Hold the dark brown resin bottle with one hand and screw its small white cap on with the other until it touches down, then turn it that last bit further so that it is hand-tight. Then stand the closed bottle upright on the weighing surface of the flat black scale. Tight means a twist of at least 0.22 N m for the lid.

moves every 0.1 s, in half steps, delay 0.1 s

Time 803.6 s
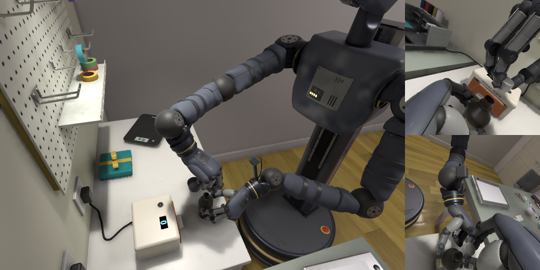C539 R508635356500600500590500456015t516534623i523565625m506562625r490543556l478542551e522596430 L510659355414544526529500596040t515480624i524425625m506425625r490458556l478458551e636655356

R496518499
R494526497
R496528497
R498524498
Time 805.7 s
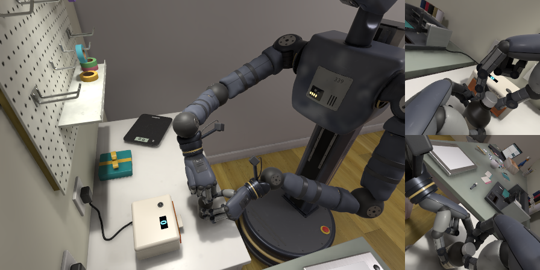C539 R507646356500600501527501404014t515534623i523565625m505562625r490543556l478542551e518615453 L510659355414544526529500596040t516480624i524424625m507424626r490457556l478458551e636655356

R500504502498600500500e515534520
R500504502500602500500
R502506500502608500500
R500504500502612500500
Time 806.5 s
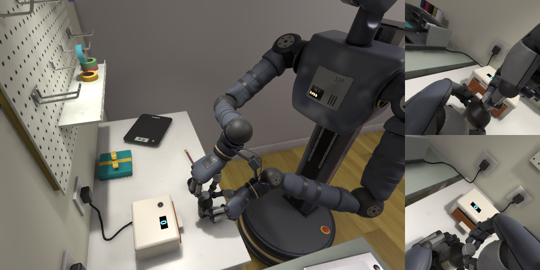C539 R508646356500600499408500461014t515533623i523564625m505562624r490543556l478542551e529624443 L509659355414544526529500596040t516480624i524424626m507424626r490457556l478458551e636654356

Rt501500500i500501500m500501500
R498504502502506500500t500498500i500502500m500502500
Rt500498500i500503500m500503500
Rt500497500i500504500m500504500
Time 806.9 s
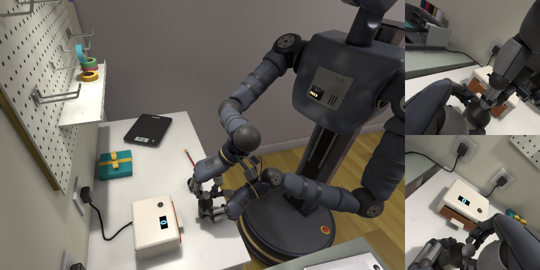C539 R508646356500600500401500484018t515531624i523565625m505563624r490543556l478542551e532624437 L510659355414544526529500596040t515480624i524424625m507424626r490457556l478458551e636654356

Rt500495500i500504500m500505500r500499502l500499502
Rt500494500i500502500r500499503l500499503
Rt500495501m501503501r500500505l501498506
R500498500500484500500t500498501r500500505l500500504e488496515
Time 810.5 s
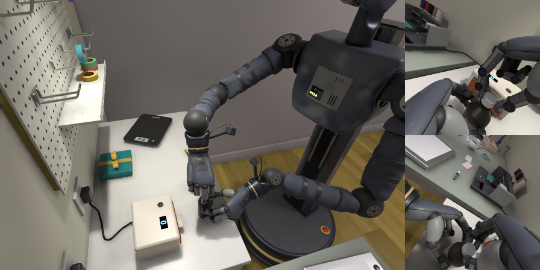C539 R507646356500600500507500400014t514533623i524564625m506562624r490540559l479540554e520618454 L510659355414544526529500596040t516480624i524425625m507425626r490457556l478458551e636654356

R500500500500610500500t505529487i497483494m500488495r500501498
R502500498500610500500i497482493m500488494
R502502498502606500500t505531486i497481493m499486494r499501499l500501499
R502502498502600500500
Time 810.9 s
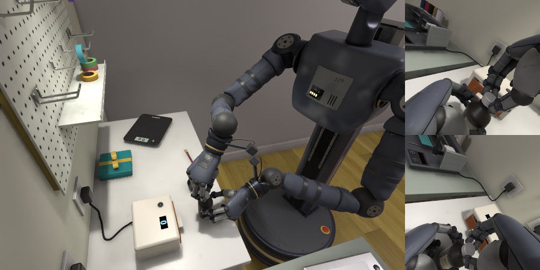C539 R507646356501600499432500427014t515533623i523564625m506561624r490541557l479541552e527627450 L509659355414544526529500596040t516480624i524425625m507425626r490457556l478458551e636654356

R502502498502592500500
R502502498504584501500t507532486m500487494r500501499e527478431
R502502498504576501500e506458440
R500502500504564501500e496454453
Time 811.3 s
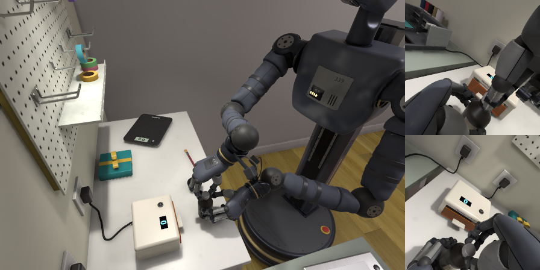C539 R508646356500600499400500494012t509534623i525562625m506561624r490542556l478542551e535624433 L510659355414544526529500596040t516480624i524425625m507425626r490457556l478458551e636654356

R500502502502538500500t514532485
hold
R500500502502502498500t516532486i496486495m498484493r500501500
hold
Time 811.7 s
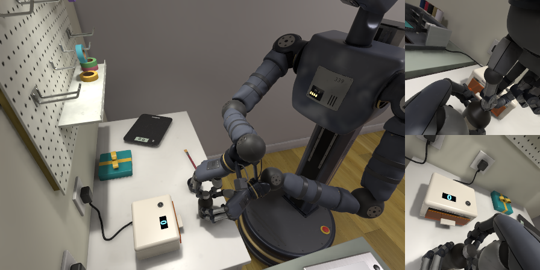C539 R508646356499600499401499517012t507534623i525560624m507562625r490542556l478542551e535620430 L510659355414544526529500596040t515480624i524425625m507425626r490457556l478458551e636655356

R500502500t517532485i496485494
R500502500500504500500
R500502500500512500500t518532485m501485493e495486493
R500502500502520500500
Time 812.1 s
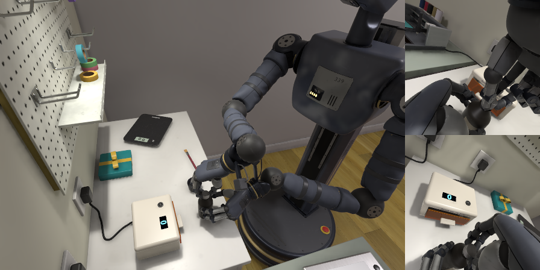C539 R508646356500600499402500518012t508534623i524561625m504562625r490543556l478542551e534619429 L510659355414544526529500596040t515480624i524425625m507425626r490457556l478458551e636654355

R500502498500524500500t519532485e494472483
R500502498500522498500e473446488
R498502502500514498500t520532484i496483493e470450498
hold
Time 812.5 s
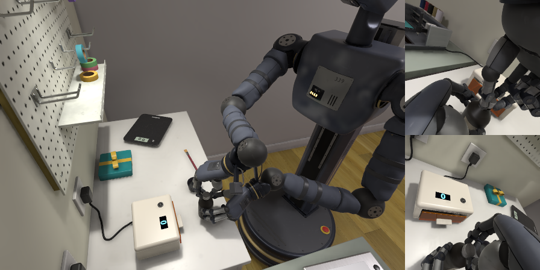C539 R508646355500600500405500532011t509534623i525561625m506560624r490543556l478542551e530611427 L510659355414544526529500596040t515480624i524425625m507424626r490457556l478458551e636654355

R498500502500502500500
hold
R498502500500504500500t520532484i496481492m499488494
R498502498500512500500e504490488
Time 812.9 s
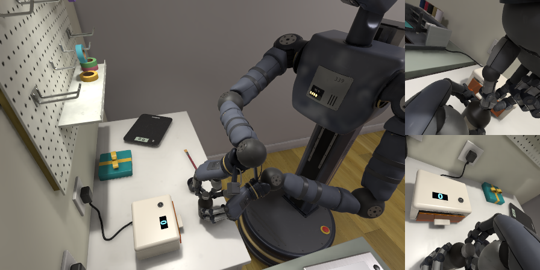C539 R508646356500600500406500533011t510535623i524562625m506559624r490543556l478542551e530610427 L509659355414544526529500596040t515480624i524425625m507424626r490457556l478458551e636654355

R498502498500520500500e502478482
R498502498500524500500i496480492m500490495e498468482
R498500500500524500500e498466482 Lt503472492m499517494
Ri496476491m501500501
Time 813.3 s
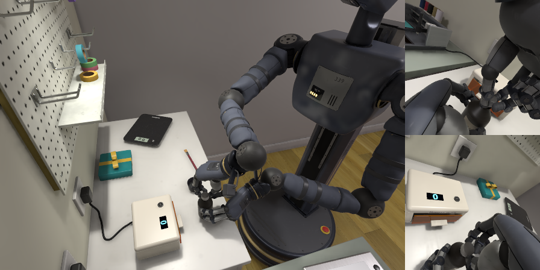C539 R508646356499600500411500546005t512537622i524565626m505550620r490543556l478542551e530604424 L509659355414544526529500596040t517479624i524423626m507424626r490457556l478458551e636654355

R498502498500506500500i496475489m501504502
hold
Rt515524488i496476490m500497498 Lt497473492i498520495
R496502497500502498500
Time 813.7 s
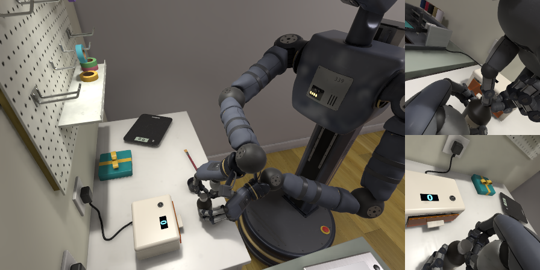C539 R508646356499600500413499550004t516540622i525565626m506553621r490543556l478542551e530604423 L509659354414544526529500596040t520478624i524422626m506424626r490457556l478458551e636654355

R497502496500510498500e503484490
R497502494498518500500t509523489i500479492m500496499e504474482 Lt494475492
R497500494498522502500t495516492i502492498e507472479
R497496496500522502500t494516492i501491497 Lt492474492m500515495
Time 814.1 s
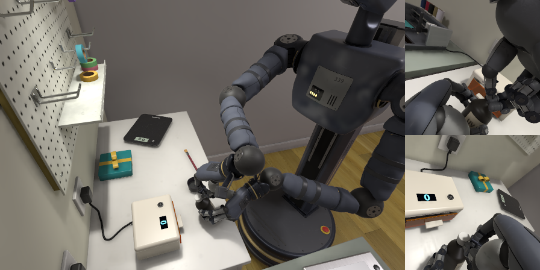C539 R508647356500600500417500556000t526550618i520552622m506548619r490543556l478542551e530601421 L509659354414544526528500596040t522478624i523421626m506425625r490457556l478458551e635654355

Rt489485506i503506503m501507506r500497510l501497509
R499498496498504500500i502502503m501506507 Lt491474492m500515496
R496500497m500504505 L503500504
Ri502498501m500499502 Lt491474492
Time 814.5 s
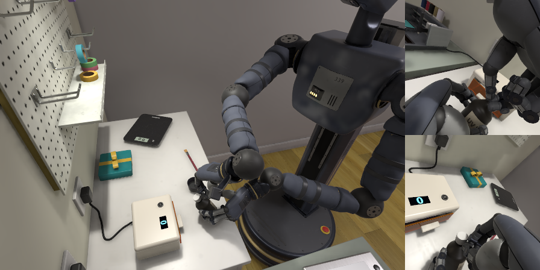C539 R508646355500600500423500564000t523543622i522555625m506552624r490540563l479539558e532599419 L509659354414544525528499596040t520478624i523422626m506425625r490457556l478458551e635654355

R498498498i501497500m500498500e496490499
R500488498498496500500t501513496i500496498m500495497r500500499l500501498e487478506 Lt490474492
R500484498496496499500t502526489i498490495m499489493r500500497l500500497e485478508
R502490500t504533484i497488494m498486491l501500497 Lt493471491i499517496m500514496
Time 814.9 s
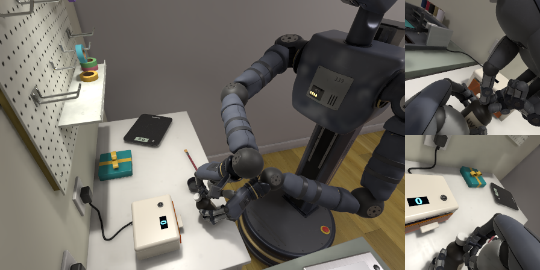C539 R508645356500600500423500564000t516537624i523549624m506550625r490540566l479539560e531597420 L509658355414544526528499596040t517480624i524424625m506425625r490457556l478458551e636654356

Ri497488494r500500497l501500497
Rt503522489i498490495m498491495r500500497 Lt499469491i499514497
Rt501514494i501493497m498495498r500500497l501500497 L498500498500500500500
Rt500505498i502497499m500499500r500500497l500500498
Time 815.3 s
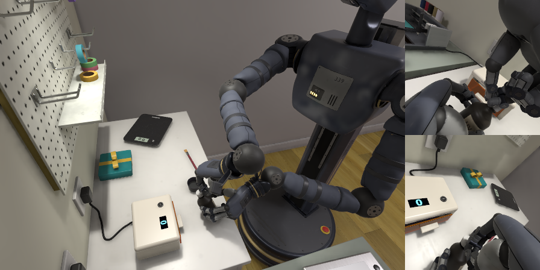C539 R508644356500600499423501563000t515545622i521552624m504546622r490540562l479539556e530596420 L510658355414544526529500596040t512481624i524426625m507426625r490457556l478458551e636654356

Rt500495501i502502501m502504503r500500497l500500498
Rr500501497l500501498 L500502500t503470491
Rt499497500m500503501r500501499l500501499
Rr500501500l500501500
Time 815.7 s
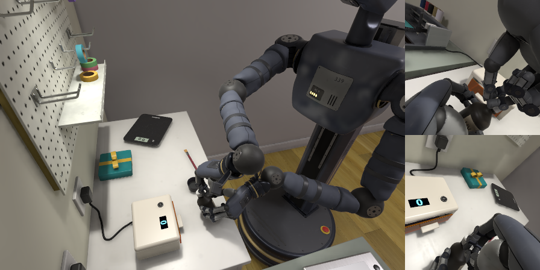C539 R508644356500600499423501563000t516541623i524552625m506549625r490540558l479540553e530596420 L510658355414544526529499596040t511481624i525426625m507426625r490457556l478458551e636654356

R498492502492496499500t499498500i500502500m500503500r500501501l500500501e484496514 L500502498t504469491
R497480504484492500500t499497501i500504501m501505501r500500503l500500503e465482536
R495472509476488499500t499487502i501513501m501516501r500499503l500498503e451474552
R494470513472486498500t500479502i500520501m500522501r500499503l500499506e449480564
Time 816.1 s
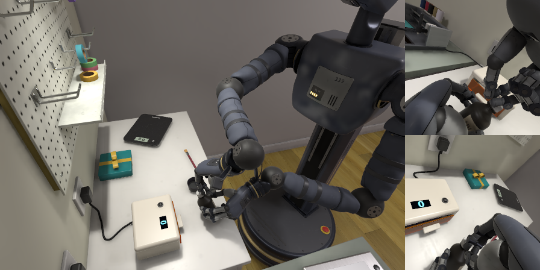C539 R508642356500600493421505561000t515539623i524554625m506552625r490541559l479540554e526594424 L510658355414544526529500596040t512481624i525426625m507426625r490457556l478458551e636654356

R492472515472486498500t500473501i500525500m500524500e453478566 Lt504469492
R492476515474486499500t500479500i500521500m500521500r500500502e459476563
R494486511484490498500t500488499m500512499r500500502e474482543 Lt505469492i498514497
R499494504t500496500
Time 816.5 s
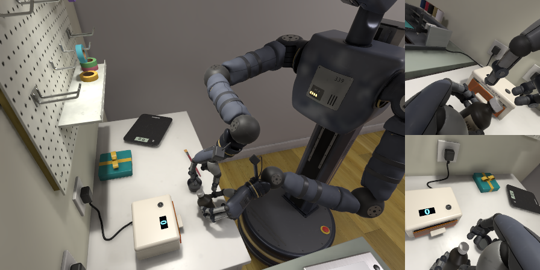C539 R506635358503596471415517549055t515511624i524582626m506581626r491540563l478539560e515588439 L510658355414544526529500596040t512481624i525426625m507426625r490457556l478458551e636654356

Rr500500502
R500500498500500500500
Rr500500502 Lt505469491
hold
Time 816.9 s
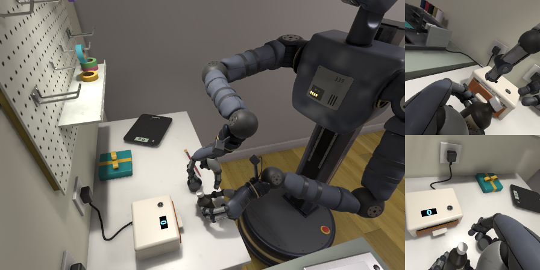C539 R507635358504595470414518548060t515509624i524584626m506584625r491540565l478539560e515588440 L510658355414544526529500596040t513481624i525426625m507426625r490457556l478458551e636654356

Rt501499500i499502500m500498500
Rt500493501i496509501m499482492
Rt500485500i494516499m499465474
Rt500481499i494518498m500464457
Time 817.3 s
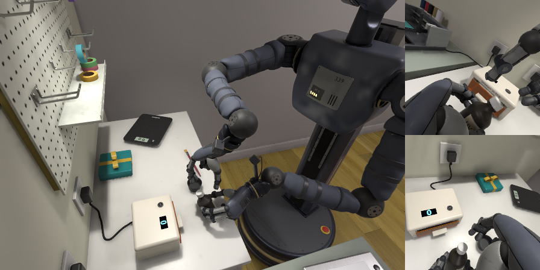C539 R506635358504595470414519548061t515505625i522590627m505573621r491540566l478539560e515588440 L510658355414544526529500596040t514481624i525426625m507426625r490457556l478458551e636654356

Rt500485498i494512497m500478463 Lt506469491i498515497m499513497
Ri498506498m501493478
Ri498502499m501499490
Ri499501500m501500494
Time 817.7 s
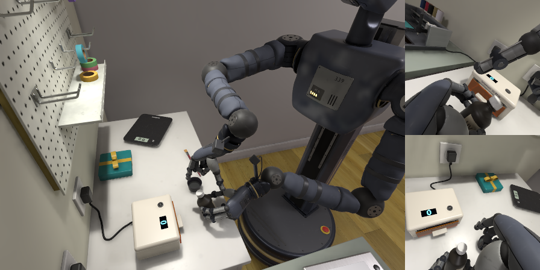C539 R506635358504595470414519548071t515488623i516605624m506544579r491540566l478539560e515588440 L510658355414544526529500596041t515481624i524425625m507425625r490457556l478458551e636654356

hold
hold
hold
R496504503486494498500t500512502i500494502
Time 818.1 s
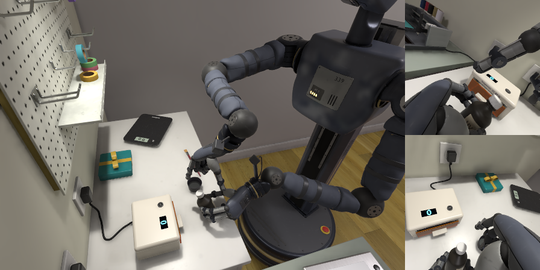C539 R506635358504595470414519548072t515488623i515606624m507544574r491540566l478539560e515588440 L510658355414544526529500596041t516481624i524425625m506425625r490457556l478458551e636654356

R491508507474486499500t500517502i500488502
R489510511468484498500t500515501
R491510509468484498500t500510500i500488500
R491512507470484498500t500510499i500490499
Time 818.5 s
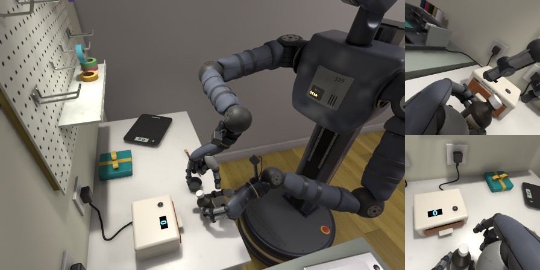C539 R505637359509588454411527536050t515504625i515594626m507544574r491540566l479539560e510593453 L510658355414544526529500596041t516481624i524425625m506426625r490457556l478458551e636654356

R491510507470484498500t500513500i500489500
R489510509468486496500t500513500i500488500
R489512509468486496500t500511500i500487500
R489512507468484498500t500499500i500496500e500522563
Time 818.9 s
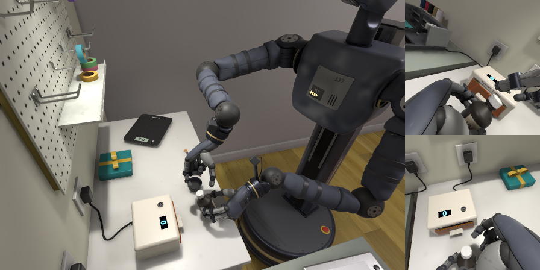C539 R503639360517575436408536518029t515517625i515580626m507544574r491540566l479539560e509600467 L510658355414544526529500596041t516481624i524425625m506426625r490457556l478458551e636654356

R491512505468484498500t500504499i500495499m500500499r500500499l500500499
R491512505470484498500t501500500i500497500m499500500r499500500l501500500
R491514505470484498500t500503500i500496500
R494514503468486498500t500503500i500497500
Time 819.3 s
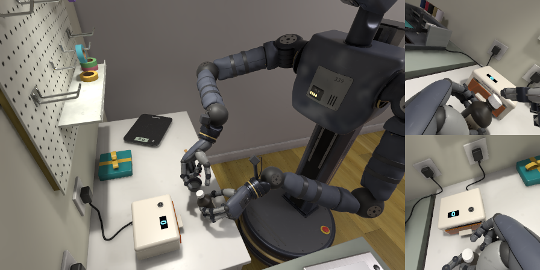C539 R502640360525561425408538501023t515520624i515574625m506544574r490540566l479539559e510603477 L510658355414544526529500596041t516481624i524425625m506426625r490457556l478458551e636655356

R494516501468486498500t501512498i501489498m500500498r500501498l500500498 Lt502469491i498516496
R496516499468484498500t500503500i500497500m501500500r500501500l500500499
R496516499468484496500t501509498i501491498m501500498r500500498l500500498
R500514498468484496500t499495501i499505501m500500502r500500501l500500501
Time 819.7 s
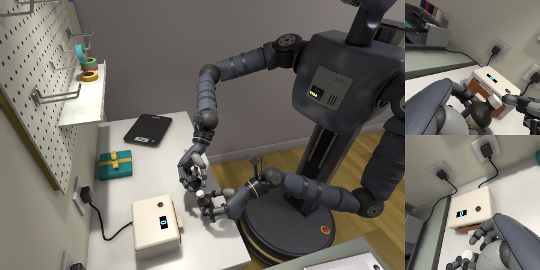C539 R501643360535542416409538481012t516528623i516566624m506543573r490540565l479539558e513609485 L510658355414544526529500596041t516481624i524425625m506426625r490457556l478458551e636654356

R503514496470486498500
R505516493478490499500
R507516491488494498500t500503500i500497500
R507512493494498499500t500505500i500496500
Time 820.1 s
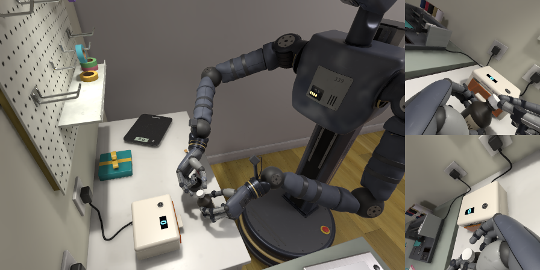C539 R501646359545523414413534464018t515524624i515571625m506543575r490540566l478539559e515613487 L510658355414544526529500596041t515481624i524425625m506426625r490457556l478458551e636654356

R507508495t500506500i500496500
R504504497t500504500i500496500
Rt500499500i500496500
Ri500496500
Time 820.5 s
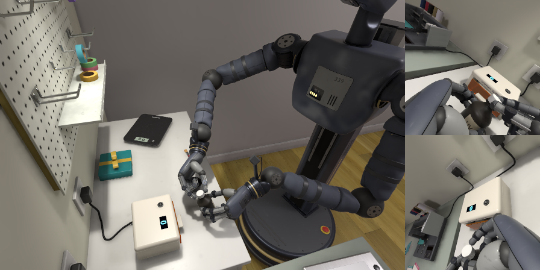C539 R503648358545521413413533462011t515529624i516566625m506543575r490540566l478539559e516615486 L510658355414544526529500596041t516481624i524425625m506426625r490457556l478458551e636654356

Ri500496500
Ri500495500
R500500500t500504499i500497499
Rt501512497i501491497m500500497r500500498l501500498
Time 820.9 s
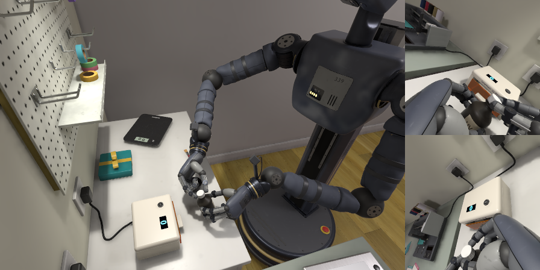C539 R503648358545521413413533463011t515526624i516562626m506543575r490540566l478539559e516615486 L510658355414544526529500596041t515481624i524425625m506426625r490457556l478458551e636655356

Rt502519495i503484494r500500497
Rt502520494i503482493m500500497l501500497
R504498499501500508500i503482493m500500497r500500497
R508496499502500516500t501513497i501487496m500500497r500500497l501501497
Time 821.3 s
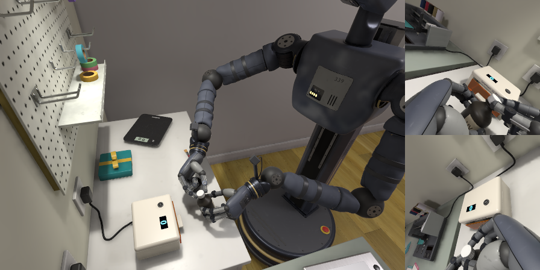C539 R503648358545521413413532463008t515529624i516561625m506544572r490540563l479539557e516616486 L510658355414544526529500596041t515481624i524425625m506426625r490457556l478458551e636654356

R510494499503500523500t501508499i501492498m500500497
R512494498505500527500t501510498i501490497m500500497r500500497l500500498
R515494496504500529500t501511497i502487496m500500497l500500498
R514494498503500527500t501513496i503485495m500500497r500501497l500500498e514520500
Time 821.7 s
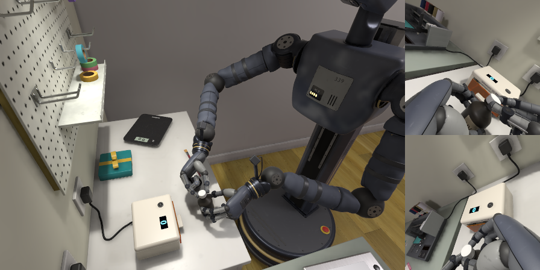C539 R504647358541530414409520463008t515530624i515562625m506544569r490540560l479540554e519620487 L510658355414544526529500596040t515480624i524425625m506425626r490457556l478458551e636655356

R512496498503500523500t501515495i503483494m500500497l500501498
R512496498502500518500t501512496i502486495
Rt500504499i500495499m500500501r500499501l500500501
R506498499t500499500i500501500
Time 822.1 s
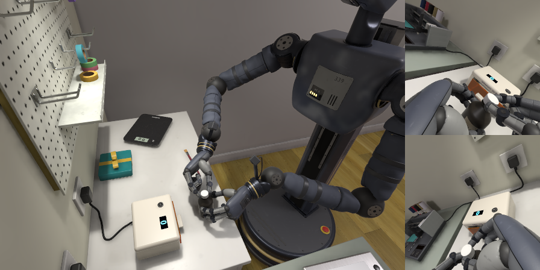C539 R506647358535539415407504464008t515531624i515563625m506544565r490541558l479540552e522625487 L510658355414544526529500596040t514480624i524425625m506425626r490457556l478458551e636654356

Rt500497500i500502500
Rt500496500i500502499
Rt500495500i500502499
Ri500504500m500499503r500500503l501499502
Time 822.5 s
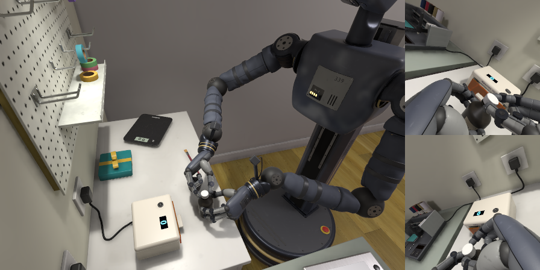C539 R507647358535539415407504464012t515528624i515567626m506544567r490540559l478540553e522625487 L510658355414544526529500596040t514480624i524425625m506425626r490457556l478458551e636654356

Rt500497501i500503500m500500505r500500504l501498503
R501500496m500500505r500499503
R499500492t500504501m500500505r500500505l500500505
Rt500506500
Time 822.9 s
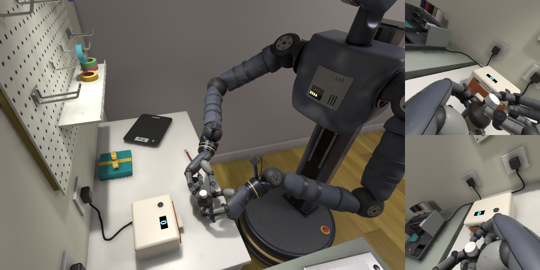C539 R507646357535539415407504463018t515524625i515572625m506543571r490540562l479538556e522625487 L510658355414544526529500596040t514480624i524425625m506425626r490457556l478458551e636654356

Rt500507500m500500502
Rt500506500 Lt505469491m499514496
Rt500505500
Rt500505500
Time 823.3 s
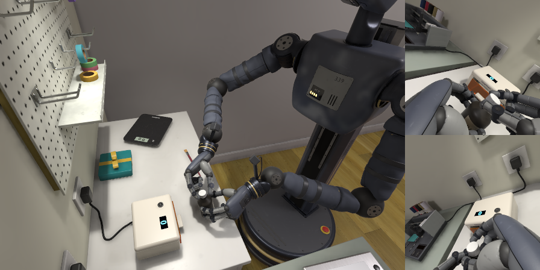C539 R507646357535539415407504463010t515532625i515571625m506543574r490540566l479539560e522625486 L510658355414544526529500596040t515481624i524425625m506425626r490457556l478458551e636654356

Rt500505500
Rt500505500
Rt500505500
Rt500501499
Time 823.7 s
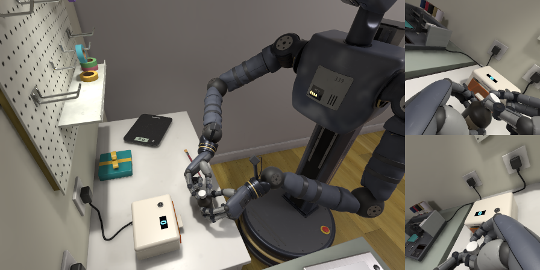C539 R507647357535539415407504463006t515536625i515572625m506543574r490540566l479539560e522625486 L510658355414544526529500596040t516481624i524425625m506426626r490457556l478458551e636654356

Rt501514495i502485497m500500499r500501498l500500498
Rt502524489i504474492m500500497r500500497l501500497
Rt502520492i503478494
R498500502500500502500t502520491i503479493m500500497r500500497l501501497
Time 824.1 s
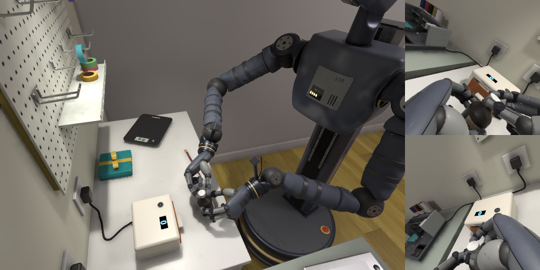C539 R507647356535539415407504463001t516540624i515568625m507543573r490540565l479539558e522625486 L509658355414544526529500596040t516481624i524425625m506426626r490457556l478458551e636654356

R498500502t502521490i503477492m500500497r500500497
R500500502500506500500t502523488i503476490m500500497l500500497
R500500502500512500500t502525486i504473488m500500497r500500497l500500498
R501500504500518500500t503527485i505471487m500500497l500500498
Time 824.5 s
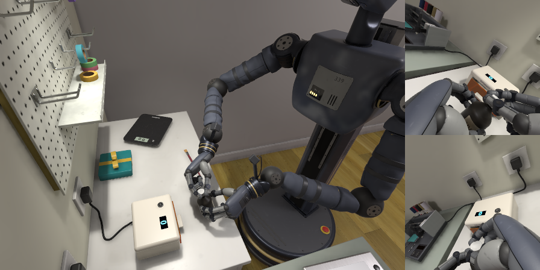C539 R507646356534539414407503465000t516544622i516564624m507543569r491540561l479540555e523626486 L509658356414544526529500596040t514481624i524426625m506426626r490457556l478458551e636654356

R501500506502522500500t502522488i504477490m500500497r500500497l500501498
Rt502521488i504477489m500500497r499501498l500501498
R499502504500506500500r499501498l500501498
Rt498485505i498503502m500500509r500500508l500499507
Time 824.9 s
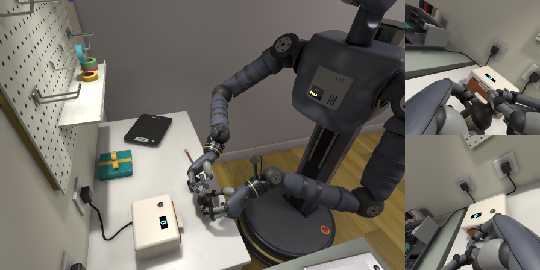C539 R507646356524540411403503475000t517553619i518559623m507543565r490540558l479540553e528633484 L509658356414544526529500596040t513482624i524427625m506426625r490457556l478458551e636654356

Ri499502502
Rt498477505i499504501m500500506r500500505l500499504
R500500502t499476502i499513500m499500502r500500502l500500502 Lt508468491i498513497
R500494502t500480501i499515500m499501501
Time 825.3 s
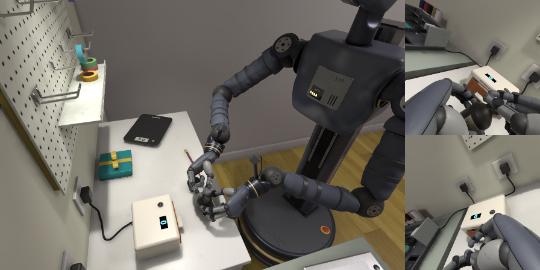C539 R507646356523539411403503476003t515535624i516564625m507543573r490540565l479539558e528633484 L509658356414544526529500596040t513482624i524427625m506426625r490457556l478458551e636654356

R500490500498496500500t500488500i499515499
R500486498496488499500i499509499m500501501 L502502500
R503486496494484499500i500501500 L502502500
R504486499494484499500i500496501 L506502499
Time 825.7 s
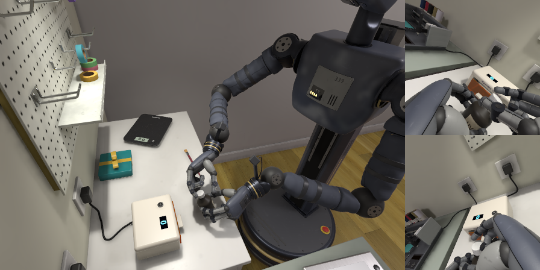C539 R507644356527538411404503472026t515520624i515579625m506544574r490540566l479539559e526631485 L510658355414544526529500596040t518481625i523425625m506426625r490457556l478458551e636654356

R508490497494484499500 L510502497t501468490i499516497m500512496
R510492499494484501500i500496500 L512502498
R512496500494484501500 L512502498
R510498499496486499500 L510504497t500476494i499512498m500510497
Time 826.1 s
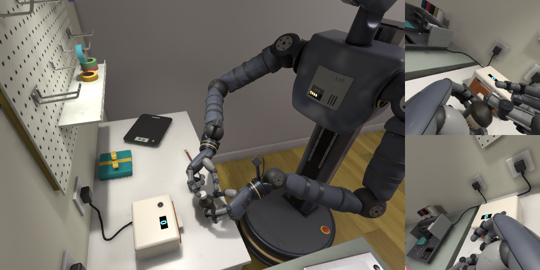C539 R509641356538533414409501459025t515519624i515575625m506544574r490540566l479539559e522625487 L512659355414544526529500596040t518481625i524425625m506426626r490457556l478458551e639655355

R506500501496490499500 L509504495t500492499i499504499m500504499
R506500501496492499500 L508504497t500501500i500499500m499500500
L506502499t500502500i500498500m499498500
Lt500503500i500497500m500497500
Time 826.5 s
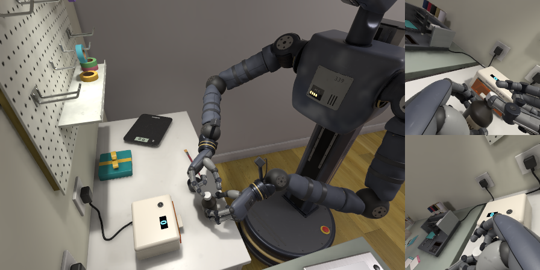C539 R511641356545531416412500453025t515519624i515575625m506544574r490540566l479539559e520622487 L514659354414544526529500596043t519483625i524424625m506425626r490457556l478458551e640655355

Lt500504500i500496500m500496500
L498498500t498507499i500493500m500494499r500502503l500502503
Lt497505499i500496500r500503504l500501503
Lt497502500i500499500m500497500r500502507l501502506
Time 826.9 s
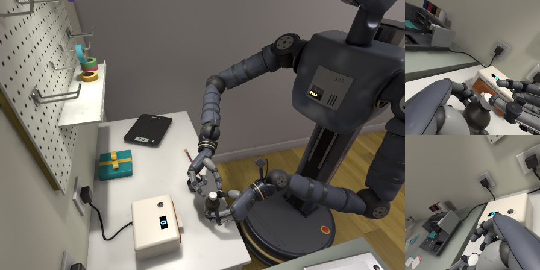C539 R511641356545531416412500453025t515519624i515575625m506544574r490540566l479539559e520622487 L514659354414544526529500596052t518487625i524419625m506421626r490457557l478458551e640655355

Ll501501503
Lr500500504
R500502500t500503500i500497500 Lt499499500r500500504l500501504
R502504500t500504500i500496500 L502500500t500494499i500502500m501503499r500500502l500501503
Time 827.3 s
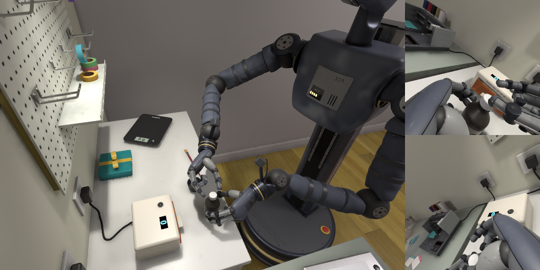C539 R511641356545531416412500453025t515519624i515575625m506544574r490540566l479539559e520622487 L514659354414544526529500596056t516489625i524418625m506418626r490460563l478460556e640655355

R504508501i500496500 L504500503t499497500i500503500m501504500r500500502
R504512501t500503500i500497500 L504498503t500495500i500505500m500505500
R504514501t501512497i502487497m500500498r500501498l500500498 L504498501t500496500i500505500m500505500
R504514501t500504499i500496499m500499500r500501500l501500500 Lt500496500i500505500m500505500
